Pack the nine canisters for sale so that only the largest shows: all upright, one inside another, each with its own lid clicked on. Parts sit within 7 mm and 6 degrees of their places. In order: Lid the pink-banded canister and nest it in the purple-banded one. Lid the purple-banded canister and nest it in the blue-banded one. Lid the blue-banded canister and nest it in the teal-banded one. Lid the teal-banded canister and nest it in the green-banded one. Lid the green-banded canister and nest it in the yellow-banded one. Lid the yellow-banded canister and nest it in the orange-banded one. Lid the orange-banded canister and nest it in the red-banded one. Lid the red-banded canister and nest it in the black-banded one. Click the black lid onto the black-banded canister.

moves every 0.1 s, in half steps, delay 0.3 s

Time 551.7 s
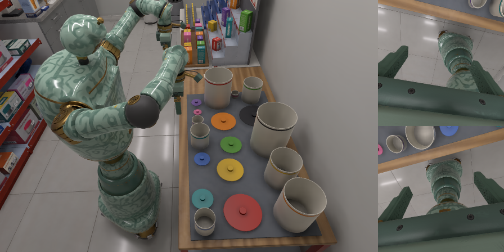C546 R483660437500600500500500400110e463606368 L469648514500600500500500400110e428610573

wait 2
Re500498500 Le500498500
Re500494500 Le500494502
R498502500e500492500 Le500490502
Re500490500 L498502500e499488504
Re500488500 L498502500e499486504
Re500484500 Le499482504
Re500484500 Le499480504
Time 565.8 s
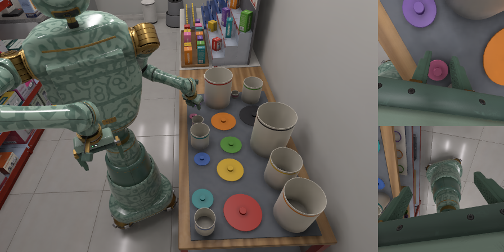C546 R422660364500600499408500462110e351592356 L500731509519594529582501443033e426667522

L495504495500496500500e499504494
hold
hold
L500518502
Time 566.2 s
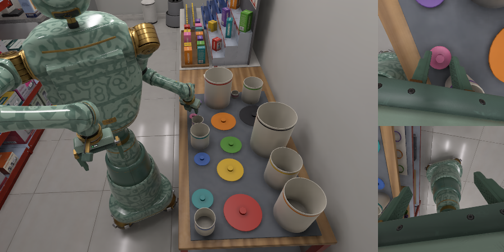C546 R422660364500600500408500462110e351592356 L496734504515594531588502452033e425670519

L500532502
L500532500
L500522500
L500514500
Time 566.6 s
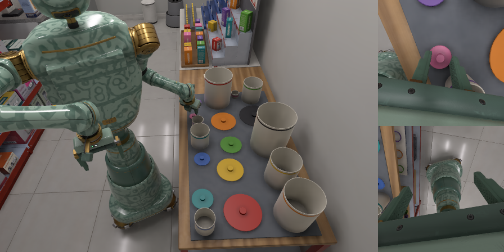C546 R422660364500600499408500462110e351592356 L496735504515594531588502452033e426670519

hold
L500502500
L500502500500500500467
hold
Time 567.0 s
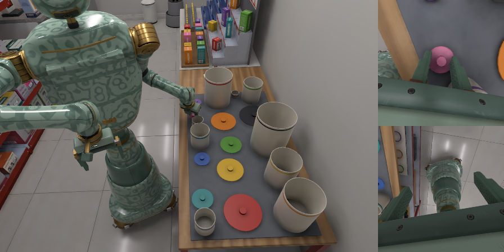C546 R422660364500600500408500462110e351592356 L496740504515594531588502452033e427670519

hold
L500502500
L500502500500500500500
hold
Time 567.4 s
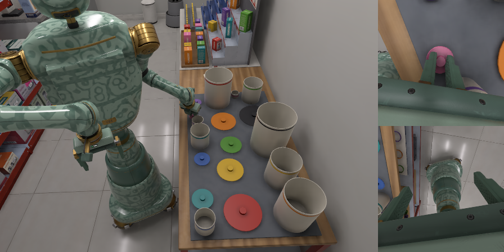C546 R422660364500600500408500462110e351592356 L496740504515594531588502452017e427670519

hold
L502472500
L506438499500502500500e495494503
L516414493500506500500e503498503
L530408486500512500500e519510496
L556422478500522500500e547522490
L579440469502530500500e576526491
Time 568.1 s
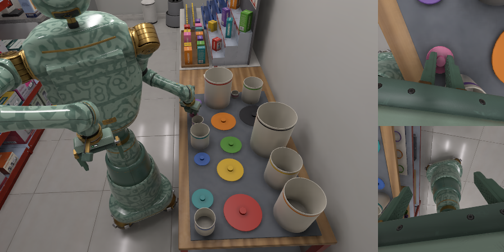C546 R422660364500600500408500462110e351592356 L497734504516594531587501452017e426670519

L594458466502534500500e593522497
L600468468500536500500e600512503
L602472475498538500500e603502509
L603474481498538500500e599490515
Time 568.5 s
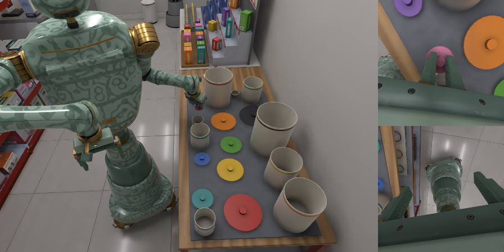C546 R422660364500600499408500462110e351592356 L507719499520594528580501440017e434673518

L605474492500538498500e596478520
L606472504500538498500
L599474523499538498500
L593474540498538500500
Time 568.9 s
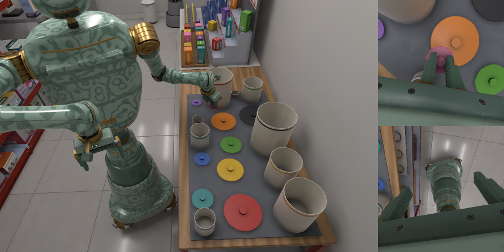C546 R422660364500600500408500462110e351592356 L529713493525594521561502421017e456674519

L581474560498538500500
L571474574499538498500
L554476586499538498500
L541476598500538498500
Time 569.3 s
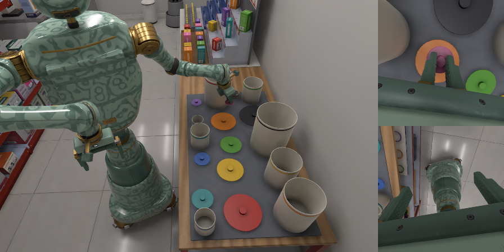C546 R422660364500600500408500462110e351592356 L550708497530594513537501407017e472667525

L527480603500538498500
L519482605500536498500
L512482606500536498500
L507484602500536498500
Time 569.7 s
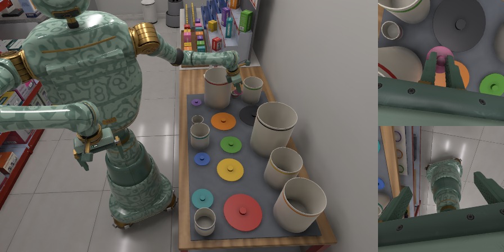C546 R422660364500600500408500462110e351592356 L562703514533594504510500401017e476658532

L501496593500534500500
L498514580502528500500
L498550553502520499500
L498584528502510499500
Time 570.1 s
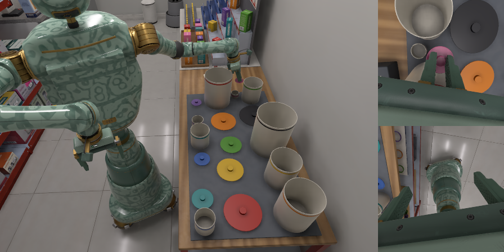C546 R422660364500600500408500462110e351592356 L566699536533594494484500401017e476651538

L498602510
L498604501
L496608501502500499500
R509498504 L514504503501500496500
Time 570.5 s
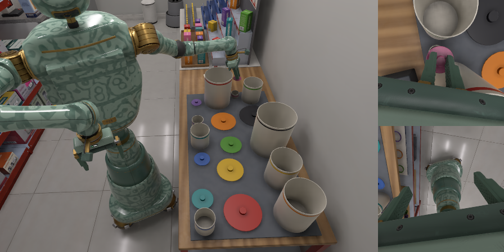C546 R422660364500600499408500462110e351592356 L565709548532594489469500405017e478652536

hold
hold
L499510498
hold
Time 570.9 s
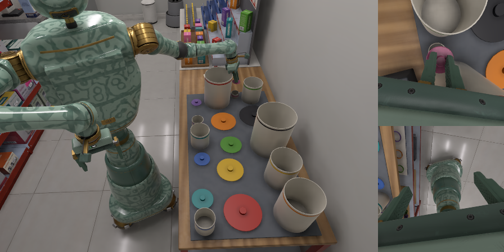C546 R421660364501600500408500462110e350592356 L565712548528595488468498405017e482651535

L500510500
L502508500
L500506500
L500504498
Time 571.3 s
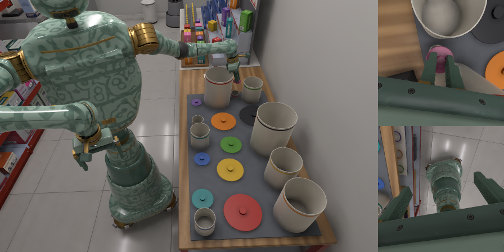C546 R421660364500600500408500462110e351592356 L566712548529595488468498405017e482651535

L500502498
L500504498
L499520498
L495540497500500498500
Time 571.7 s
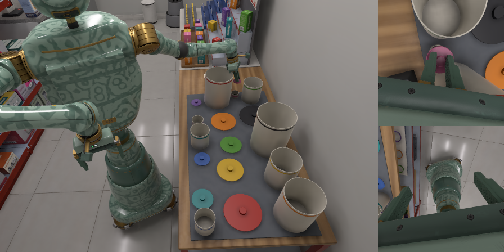C546 R421660364500600500408500462110e351592356 L566712548529595488468498405017e482651535

L495562497
L498582500
L507508504500500500500
L515506506501500496500
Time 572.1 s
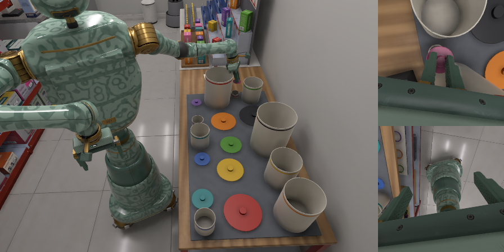C546 R421660364501600500408500462110e351592356 L565712548528595487467497406017e482651534

hold
hold
hold
hold
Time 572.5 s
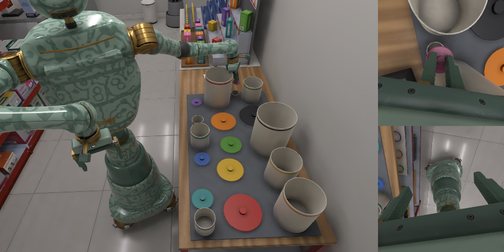C546 R421660364501600500408500462110e350592356 L565713548524596486467494406017e485650534

L502512500
L502510500
L500508500
L498506500
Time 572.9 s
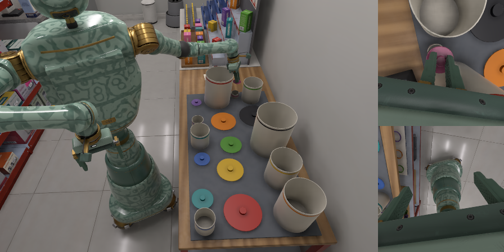C546 R421660364501600500408500462110e351592356 L565712548526596486467495406017e484650534

hold
L500504498
hold
L500512500
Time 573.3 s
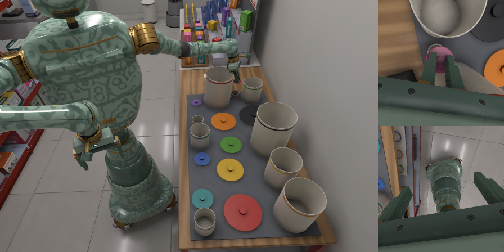C546 R421660364500600500408500462110e351592356 L565712548526596486467495406017e484650534

L498522500503498495500
L499532498504498493500
L496540499504500491500
L500558500
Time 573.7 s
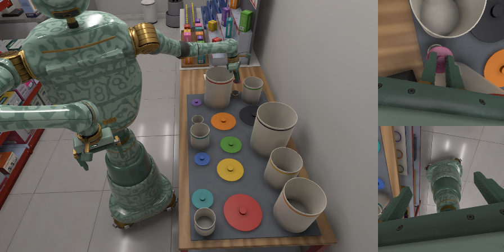C546 R421660364500600500408500462110e351592356 L566712548526595486467495406017e484650535

L502580500
L507508504500500500500
L511504505
hold
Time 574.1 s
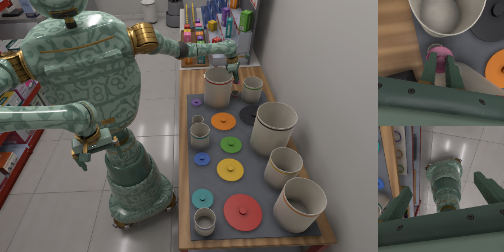C546 R420660364501600500408501462110e351592356 L565713548527595487466496406017e483651534

L506506501501498496500
hold
L508508500
L498512500
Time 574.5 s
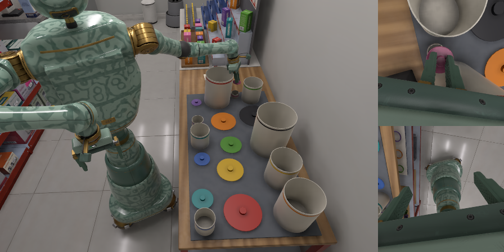C546 R421660364501600500408500462110e351592356 L565713548525596486466495406017e485650534

hold
L498518500501500496500
L498526500502500492500
L496536499502500490500
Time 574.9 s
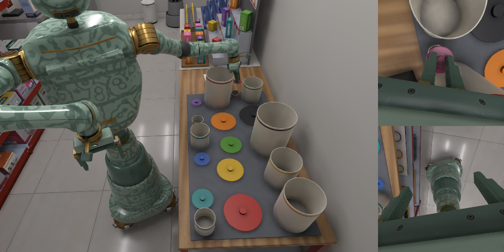C546 R421660364500600500408500462110e351592356 L566712548526596486466495406017e484650534

L496544499505498487500
L498560500
L507506504500500502500
L509506504500500500500
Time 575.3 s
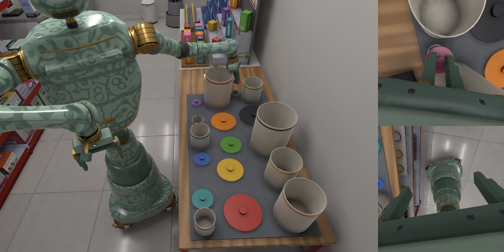C546 R421660364501600500408500462110e351592356 L565713548527595486466496406017e483651534

hold
hold
hold
hold
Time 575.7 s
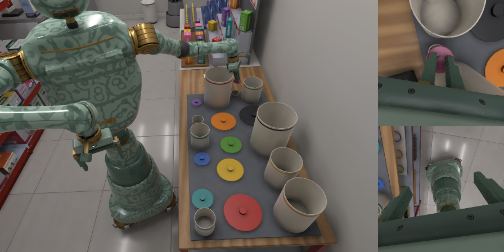C546 R422660364500600500408500462110e351592356 L566712548527595486466496406017e483650535

hold
hold
hold
L498522500501500494500
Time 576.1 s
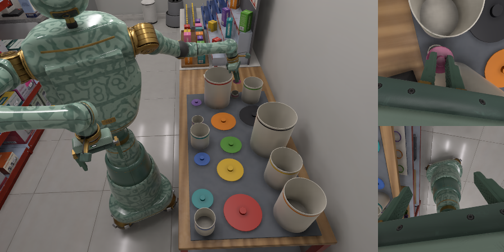C546 R421660364500600500408500462110e350592356 L566712548528595486466496406017e483651535

L496532499502500492500
L496540501502500492500
L496552501502498490500
L495572503
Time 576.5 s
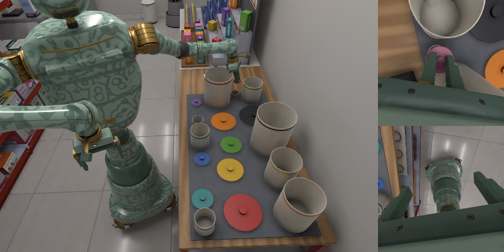C546 R421660364500600500408500462110e351592356 L566712548528595486465496406017e483651535

L505504503500500500500
hold
L507502504500500498500
hold
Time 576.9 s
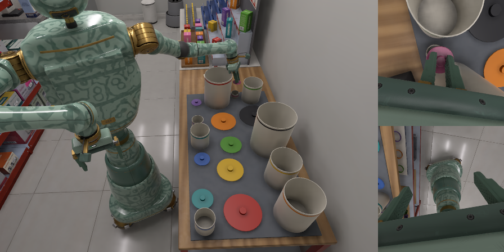C546 R421660364501600500408501462110e351592356 L565713547526595484465494406017e485651534

hold
hold
L497518497502500492500
L499530498502500490500
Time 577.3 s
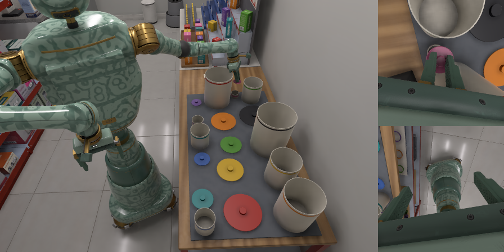C546 R422660364500600500408500462110e351592356 L566712548526595484465494406017e484650535

L496540501502500490500
L496550501505500489500
L495570503
L505504503500500500500
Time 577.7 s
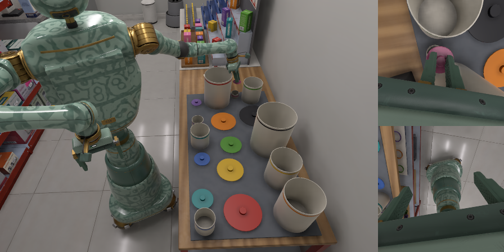C546 R421660364501600500408500462110e351592356 L565712547528595484465495407017e483651534

hold
hold
L509502504500498498500
hold
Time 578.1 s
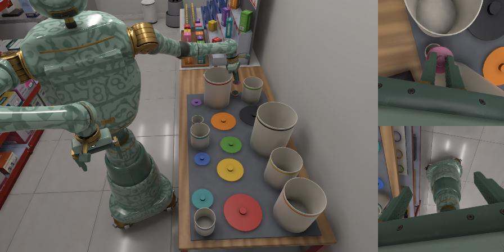C546 R420660364501600500408501462110e351592356 L565713547527595483464494407017e484651534

L508504500
L496508499
hold
hold
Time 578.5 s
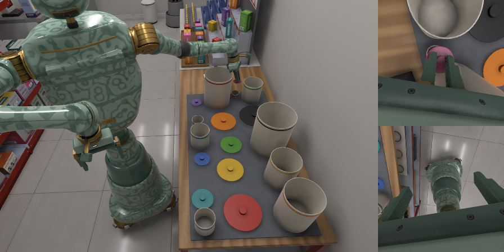C546 R422660364500600500408500462110e351592356 L566712548527595483465493407017e484650535

L502520500503500497500
L500528502503500495500
L495538503506500493500
L497548503506500491500
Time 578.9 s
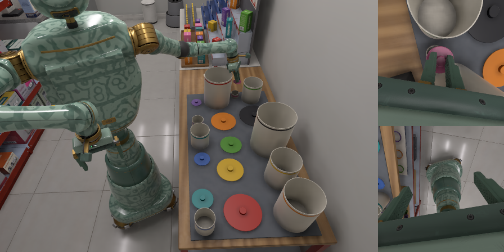C546 R421660364500600500408500462110e351592356 L566712548528595483465494407017e484650535

L499570504506500491500
L507506504500500500500
L511504505501500496500
hold
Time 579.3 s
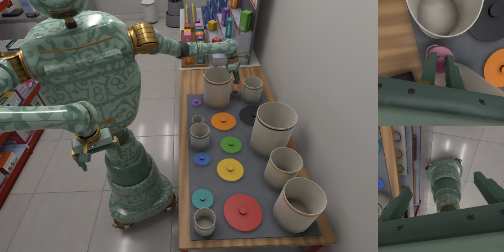C546 R421660364501600500408501462110e351592356 L565713547527595484465494407017e484650534

hold
hold
hold
L500510500
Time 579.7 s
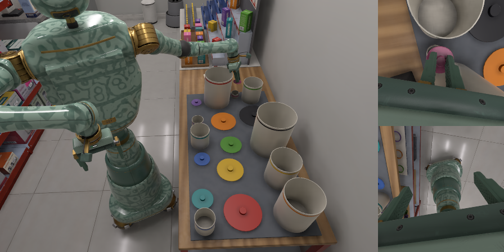C546 R422660364500600500408500462110e351592356 L567712548526595483465493407017e485650534

hold
L500518502503500497500
L496528501506500493500
L491536502508500492500
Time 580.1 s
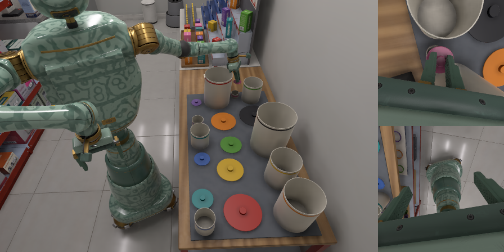C546 R421660364500600500408500462110e351592356 L566712548527595483465493407017e485650534

L493546503509500490500
L497566503509500490500
L499588504
L507506504500500500500
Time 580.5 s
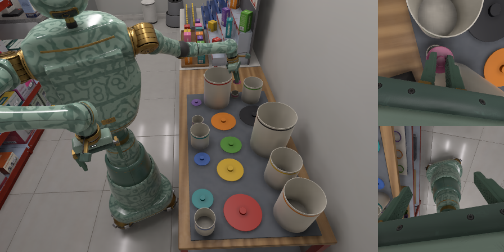C546 R421660364501600500408500462110e351592356 L565713548528595485464495407017e484650534

hold
L508510500
hold
hold
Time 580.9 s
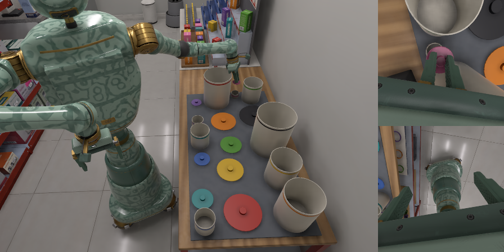C546 R421660364501600500408500462110e350592356 L565713548525596484464494407017e485650534

hold
hold
L504490507502506499500
L507468514503512495500
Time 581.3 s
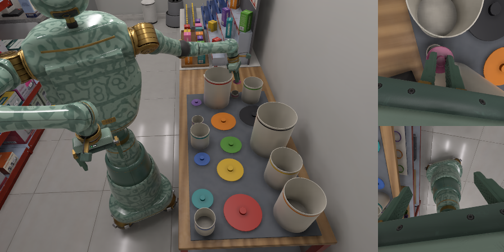C546 R421660364500600500408500462110e351592356 L565712547526595484464494407017e484650534

L509456523504520493500
L505458530504528493500
L504470526504526493500
L504482519503520495500
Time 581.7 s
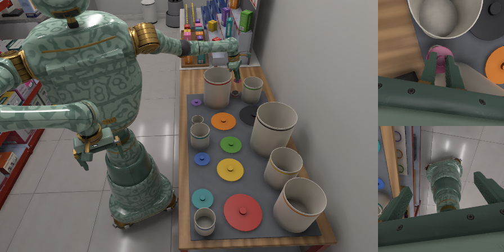C546 R422660364500600500408500462110e351592356 L567710549526595484460495408017e484649535

L502492511503512497500
hold
hold
hold
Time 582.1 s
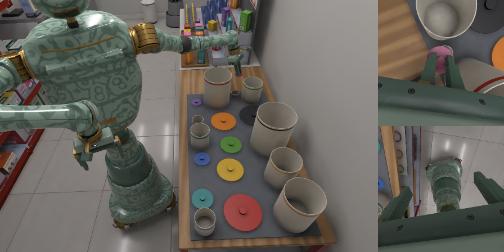C546 R422660364500600499408500462110e351592356 L568703554528594481445500417017e486645537

hold
L500500498
B499501500
L499500496
L499500496 B498501500
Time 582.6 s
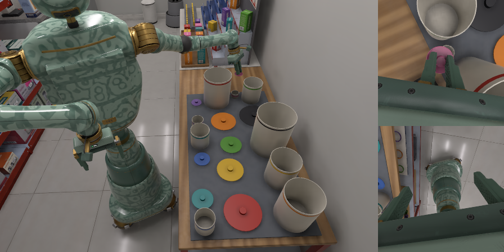C546 R422660364500600499408500462110e351592356 L568703555528594481443501418017e486644537

L497500495 B497501500
L497498493 B496502500
L498500491 B496502500
L500500490 B495502500
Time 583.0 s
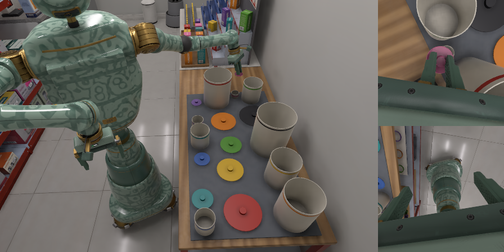C546 R422660365500600499408500462110e351592357 L568703554528594481443501418017e486645538

L499500487 B495503500
L497498487 B494503500
L499500487500500502500 B494503500
L497500485 B493504500
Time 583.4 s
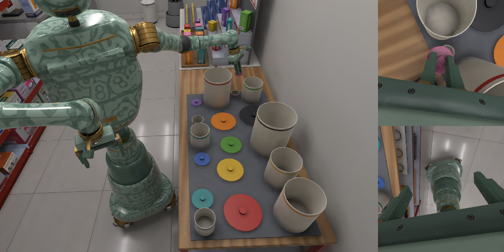C546 R422660367500600499408500462110e351592359 L568703555528594481443501418017e485645540

L498500483 B493504500
L498500483 B492504500
L498498481 B491504500
L497498479 B491505500
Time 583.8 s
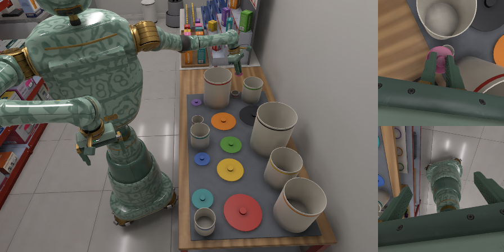C546 R422660370500600500408500462110e351592362 L568703555528594481443500418017e485646543

L497500479 B491505500
L497500477 B490505500
L497500477 B489505500
L495498476 B489506500
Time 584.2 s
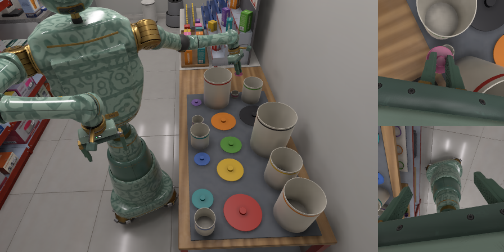C546 R422660374500600499408500462110e351592366 L568703555528594482443500418017e483647547

L498498475 B488506500
L498500475 B488506500
L498500473 B488507500
L496500472 B487507500
